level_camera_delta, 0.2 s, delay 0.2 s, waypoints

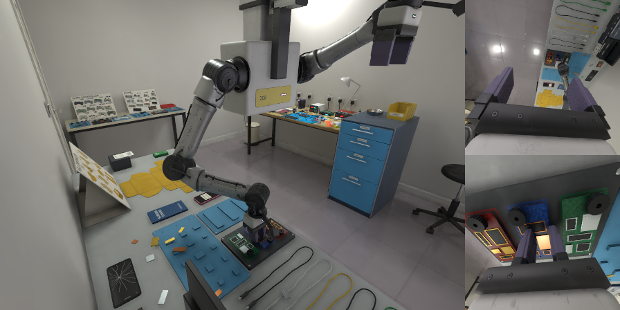R 79 612 642, 1 100 1, -79 1 -61, 26. L 379 14 583, 0 100 0, -80 0 -59, 94. Base. Camera 1449, -1 40 91, 100 2 0

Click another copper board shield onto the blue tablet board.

R500496500499500501480 L500501500
